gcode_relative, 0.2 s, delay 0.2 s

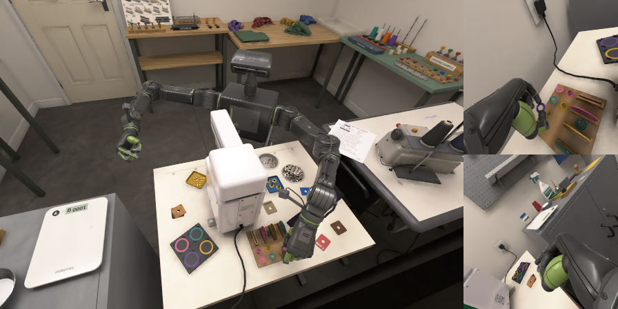R 580 -287 910, 35 92 -17, 94 -35 0, 0, tips 21 44 80, 17 48 125, 6 44 74, -10 40 66, -22 39 60. L 691 315 808, 2 -18 -98, -100 -1 -1, 7, tips 17 -30 106, 18 -61 108, 6 -43 71, -10 -41 62, -22 -40 57. Base. Camera 978 200 1515, -65 -19 -73, -32 95 4

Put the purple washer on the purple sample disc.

T2 G91 G1 X-25.5 Y-10.3 Z17.7 A-4.2 B1.4 C0.4 S6.0
